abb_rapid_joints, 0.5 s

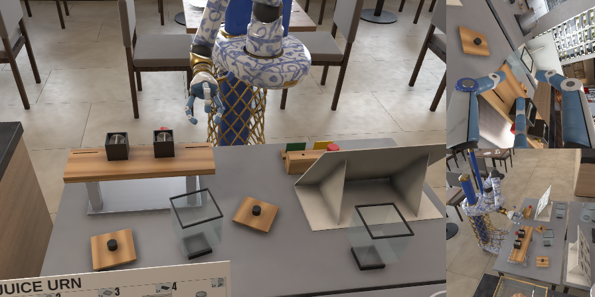R joints 48 40 -18 127 128 67 -103, 438 -383 251, 89 -25 -38, -3 -86 50, 58, tips 0 -37 146, 32 19 147, -32 19 147. Torso joints 589. Base. Camera 1341 -729 891, -72 32 -62, 38 92 3
MoveAbsJ [48.1,40.2,-18.1,126.9,127.6,67.3,-103.0], vmax, fine, tool0;
g_MoveTo 58.1;
Set_thumb [0.0,-37.0,146.4];
Set_index [32.1,18.6,146.6];
Set_middle [-32.0,18.7,146.7];
Set_torso [589.4];
Set_base [0.0,0.0,0.0];

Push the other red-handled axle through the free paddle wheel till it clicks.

MoveAbsJ [24.8,34.1,-24.3,130.1,133.1,45.5,-134.9], vmax, fine, tool0;
g_MoveTo 58.2;
Set_thumb [0.0,-36.6,146.4];
Set_index [32.1,18.7,146.5];
Set_middle [-32.0,18.8,146.7];
